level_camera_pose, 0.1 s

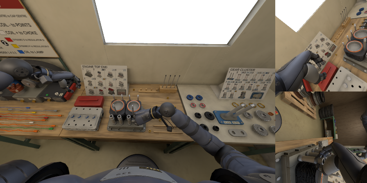R -3 559 253, -34 80 50, -84 -2 -54, 18, tips 15 29 124, 24 62 126, 6 60 125, -10 42 56, -22 41 51. L -359 386 353, 0 100 0, -44 0 -90, 24, tips 15 -27 124, 24 -67 125, 6 -67 125, -10 -40 66, -22 -39 59. Base. Head 2 49. Camera 739, 0 76 65, 100 0 0
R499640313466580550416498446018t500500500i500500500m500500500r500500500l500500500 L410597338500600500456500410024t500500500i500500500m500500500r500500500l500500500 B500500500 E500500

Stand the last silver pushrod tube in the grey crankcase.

R499641313466580550416498446003t501513497i499494498m500495498r500499501l501500500 Lm500501500
